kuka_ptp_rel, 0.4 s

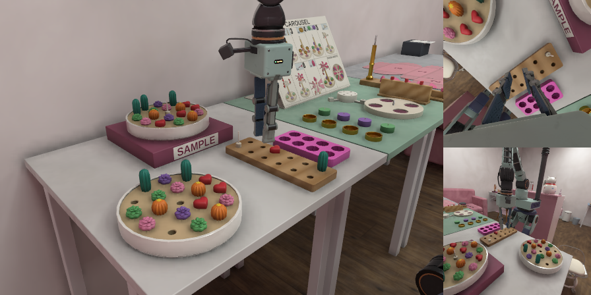R joints -4 39 29 104 -25 44 -22, 471 218 97, 0 1 -100, 93 -38 -1, 30. Torso joints 333. Camera 3 754 377, 68 -60 -41, -67 -74 -2

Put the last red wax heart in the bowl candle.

PTP_REL {A1 8.15, A2 0.75, A3 1.85, A4 1.77, A5 -2.75, A6 -1.26, A7 -10.21}
